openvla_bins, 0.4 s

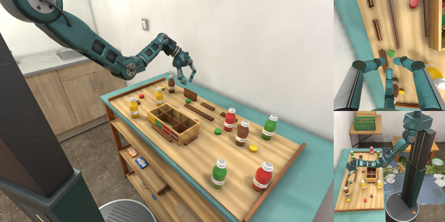R 108 -168 965, 29 80 53, -96 20 22, 23, tips 0 -20 152, 17 10 153, -17 10 152. Base. Camera 577, -4 -82 -57

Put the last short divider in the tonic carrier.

134 132 178 124 54 76 40 128 128 128 128 128 128 128 128 128 128 128 128
